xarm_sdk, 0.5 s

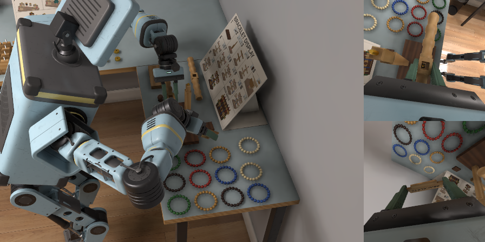R 493 -244 236, 63 7 -77, -51 79 -34, 89. L 453 20 160, -6 -54 -84, -99 12 0, 30. Base. Camera 92 -1253 1481, 21 64 -74, 96 -29 1
right.set_servo_cartesian([492.6, -243.8, 235.8, -156.1, 32.2, -133.7])
right.set_gripper_position(686)
left.set_servo_cartesian([453.5, 19.7, 160.0, -179.9, -32.9, -96.9])
left.set_gripper_position(230)
base.move(0.0, 0.0, 0.0)

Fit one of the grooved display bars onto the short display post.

right.set_servo_cartesian([492.7, -243.6, 235.4, -156.1, 32.2, -133.7])
right.set_gripper_position(619)
left.set_servo_cartesian([453.4, 19.7, 140.7, -180.0, -33.0, -96.3])
left.set_gripper_position(139)
base.move(0.0, -0.1, 0.0)
